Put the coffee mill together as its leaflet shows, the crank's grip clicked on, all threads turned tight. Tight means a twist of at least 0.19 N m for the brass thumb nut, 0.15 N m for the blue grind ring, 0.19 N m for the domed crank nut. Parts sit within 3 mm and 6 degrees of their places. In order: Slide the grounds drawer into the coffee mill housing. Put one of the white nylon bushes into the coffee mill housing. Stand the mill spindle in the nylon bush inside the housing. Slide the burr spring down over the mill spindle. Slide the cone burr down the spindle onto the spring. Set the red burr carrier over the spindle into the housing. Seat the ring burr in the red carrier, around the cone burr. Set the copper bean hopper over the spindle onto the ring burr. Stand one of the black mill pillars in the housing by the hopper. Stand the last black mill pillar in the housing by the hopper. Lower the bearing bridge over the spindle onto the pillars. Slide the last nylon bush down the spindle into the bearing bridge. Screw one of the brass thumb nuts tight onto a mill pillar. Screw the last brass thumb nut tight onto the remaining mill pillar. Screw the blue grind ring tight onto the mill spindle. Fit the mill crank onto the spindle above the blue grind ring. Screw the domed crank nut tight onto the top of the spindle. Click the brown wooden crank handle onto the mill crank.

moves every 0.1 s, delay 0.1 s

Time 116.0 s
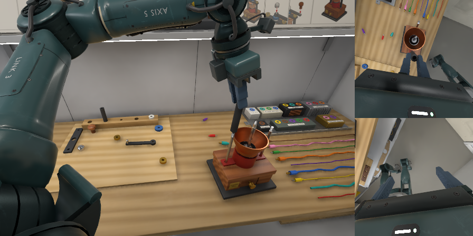C535 R597546239501600500582499442110e607505165 L536550337535594508521501402017e443512336 E535535

L500505500
L500505500
L500505500
L500505500
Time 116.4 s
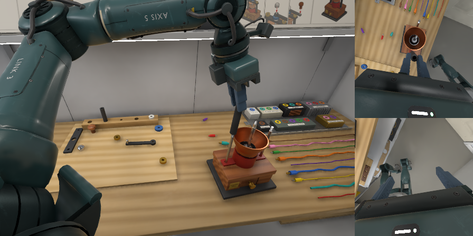C535 R597546239501600500582499442110e607505165 L536553337535594508521501402017e443513336 E535535

L500506500
L500506500
L500505500
L500505500
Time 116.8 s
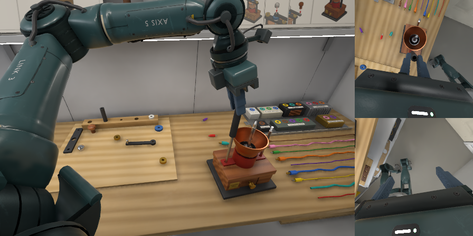C535 R597546239501600500582499442110e607505165 L536555337534594508521501402017e443514336 E535535

L500505500
L500505500
L500505500
L500504500
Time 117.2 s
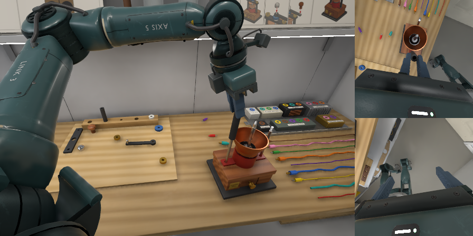C535 R597546239501600500582499442110e607505165 L536557337534594508521501402017e443515337 E535535

hold
hold
hold
L500505500
L500513499
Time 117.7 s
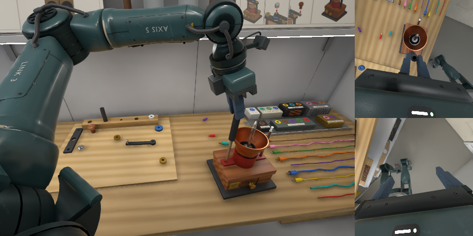C535 R597546239501600500582499442110e607505165 L536558337535594508521501402017e443516337 E535535

L500523499
L500531500e499509503
L500535500e499510503
L500534500e500510503
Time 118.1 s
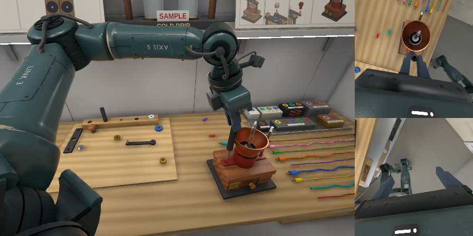C535 R597547239501600500582499442110e607505165 L536569337534594508521501402017e443519338 E535535

L500528500e502510503
L500521499
L499514499
L499508499
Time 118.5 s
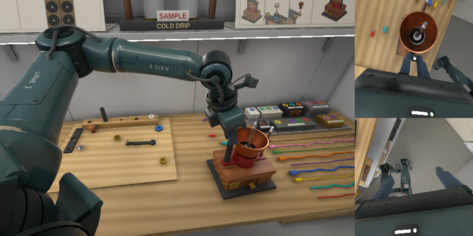C535 R597546239501600500582499442110e607505165 L536581337535593508521501402017e443523339 E535535

L499503499
hold
hold
L499500499500500500519
hold
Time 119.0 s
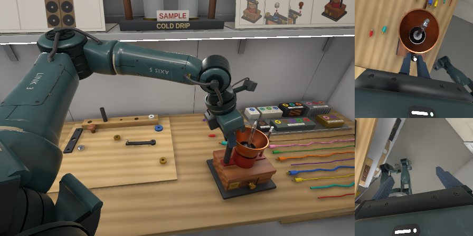C535 R597547239501600500582499442110e607505165 L536582337535593508521501402017e443524339 E535535

hold
hold
hold
hold
L497498499
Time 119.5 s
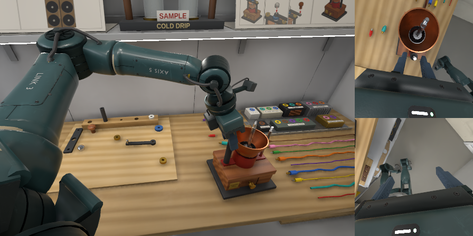C535 R597546239501600500582499442110e607505165 L536582337535593508521501402036e443524339 E535535

L492496498
L482492498
L471490499
L462493506500499500500
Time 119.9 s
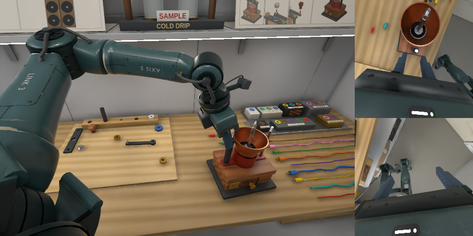C535 R597547239501600500582499442110e607505165 L531580336535593508521501402036e439524339 E535535

L455501518500498501500
L449508527499497501500
L444512531499497500500
L443513533500496500500
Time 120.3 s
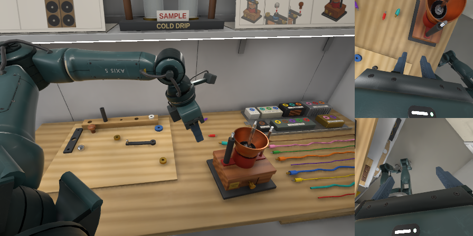C535 R597547239501600500582500442110e607505165 L510581345534594509524500403036e420529333 E535535

L443513534500496501500
L443514535500496501500
L443514535500496500500
L443513535500496500500
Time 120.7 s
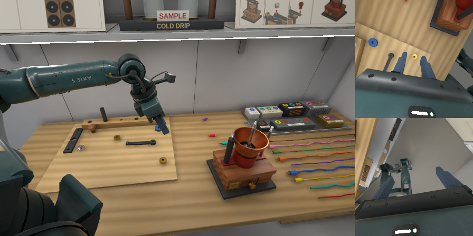C535 R597546239501600500582500442110e607505165 L486586360534594511530500405036e401538322 E535535

L443513534500496501500
L442513534500497501500
L443513534500497501500
L443512535500496501500
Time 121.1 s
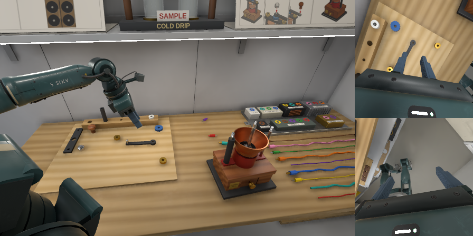C535 R597546239501600500582500442110e607505165 L461592375533594512535500406036e393542313 E535535

L443510535500496500500
L443505535501496500500
L443497535501496501500
L443491535500496501500
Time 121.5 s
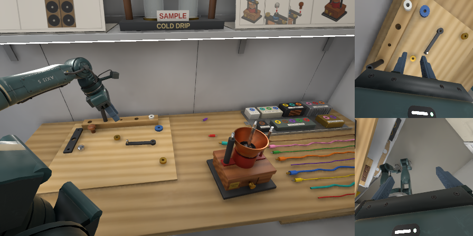C535 R597546239501600500582499442110e607505165 L436595390532594514540500408036e392543311 E535535

L446488534500497501500
Re500500499 L454492528500497501500e518491520
L468499520e517491516
L482504513501498501500
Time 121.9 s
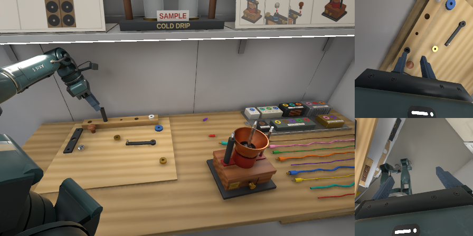C535 R597546239501600500582499442110e607505165 L414592403531594515544499410036e398541318 E535535

L493511505
L498510501
hold
hold
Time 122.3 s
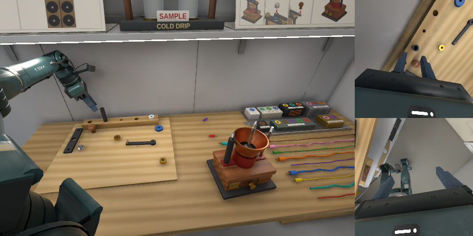C535 R597547239501600500582499442110e607505165 L411595405530594515545500411036e401540322 E535535

hold
L503502502
L507505504
L512510506
L516512507
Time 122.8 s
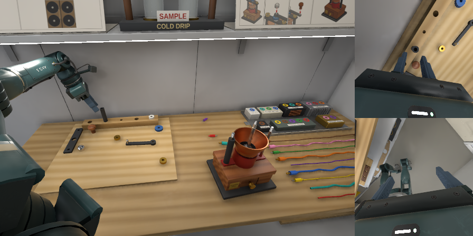C535 R597547239501600500582499442110e607505165 L412596406530594516546500411036e402540322 E535535

L513510506
L509507505
hold
L502501501
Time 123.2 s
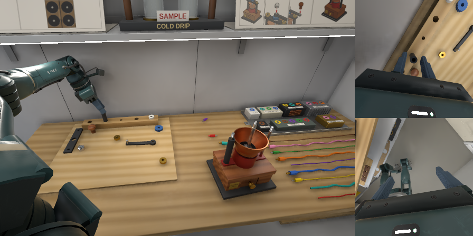C535 R597547239501600500582499442110e607505165 L418601408530594515546500411036e405541325 E535535

hold
hold
L500500500500500500464
hold
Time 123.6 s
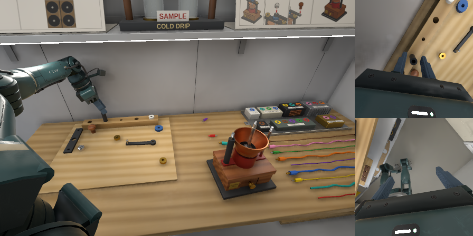C535 R597547239501600500582499442110e607505165 L418601408530594516545500411036e405541325 E535535

hold
hold
hold
hold
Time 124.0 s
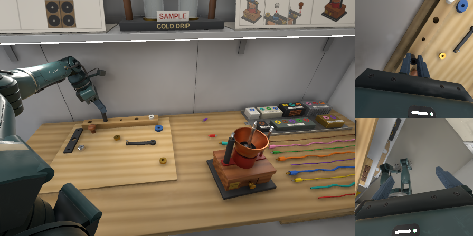C535 R597547239501600500582499442110e607505165 L418601408530594516545500411017e405541325 E535535

L500499499
L499494500
L500487500
L500479500
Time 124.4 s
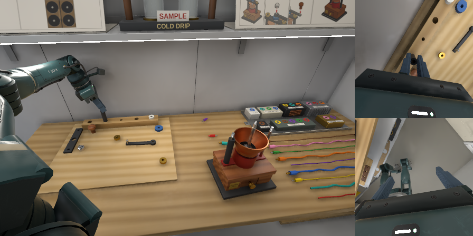C535 R597547239501600500582499442110e607505165 L418599408530594515545500411017e405540325 E535535

L501474499
L504481495500501500500
L509493489
L518501476500501500500
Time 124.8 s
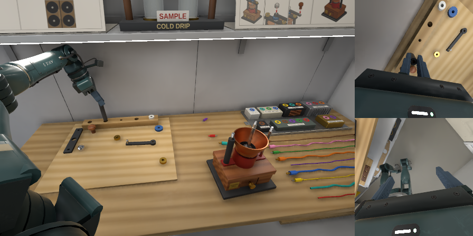C535 R597547239501600500582499442110e607505165 L419591407530594515545500411017e403539324 E535535

L528504463500502499500
L534506454500503499500
L538508449
L540508448499503500500e483515471
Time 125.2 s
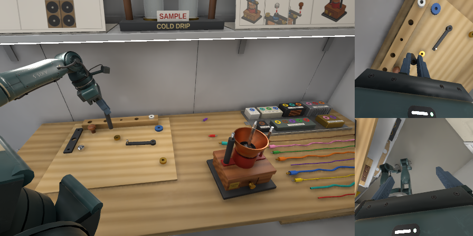C535 R597547239501600500582499442110e607505165 L431593391531594515542501409017e393542312 E535535

L541508447499503499500
L542507448499503499500
L542506451499503500500
L546497463500503500500
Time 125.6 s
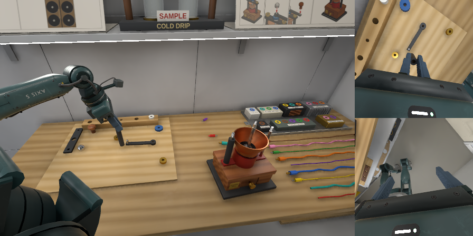C535 R597546239501600500582499442110e607505165 L449596368531594514539501408017e386548302 E535535

L551489476500503499500
L556482488499503499500
L559477496499503500500
L560473500500503500500
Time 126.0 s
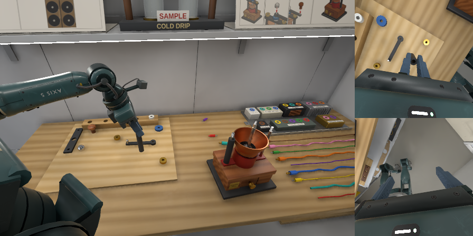C535 R597546239501600500582499442110e607505165 L471590359532594512535500406017e390544308 E535535

L561472501e540473540
L560473502500502499500
L560472502500503499500
L560473501500503500500
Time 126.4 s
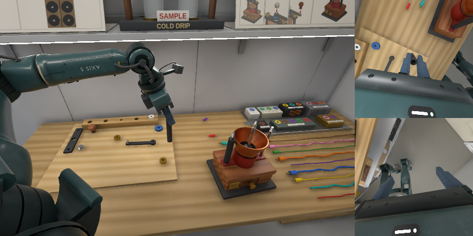C535 R597547239501600500582499442110e607505165 L497578360533594511532500405017e406533326 E535535

L560473501501503500500
L560473500501503499500
L559473497500503499500
L558473491e554478507
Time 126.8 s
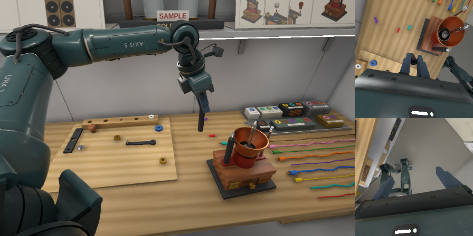C535 R597546239501600500582499442110e607505165 L523567359533594510527500404017e429523336 E535535

L557473486501502500500e553478502
L556472481501503499500e552480498
L555472478500503499500e552482494
L553473478500502499500
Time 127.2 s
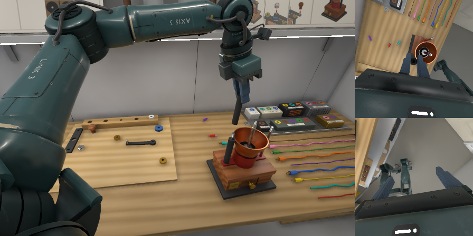C535 R597547239501600500582499442110e607505165 L547555352534594508524500403017e453515337 E535535

L550475479501502500500
L538485484501502500500
L524497490
L510506496500501499500
